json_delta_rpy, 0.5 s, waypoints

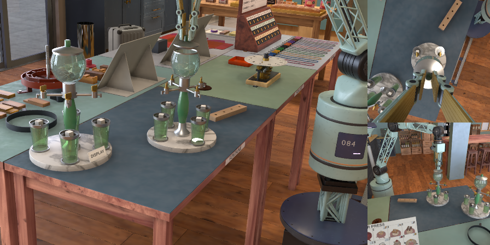R 465 -716 403, 1 0 -100, 19 98 0, 17. Camera 2210 -547 738, -93 -9 -36, -11 99 5

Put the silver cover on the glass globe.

{"arm": {"position": {"x": 1.0, "y": 1.5, "z": -20.1}, "grip": 0.08}}
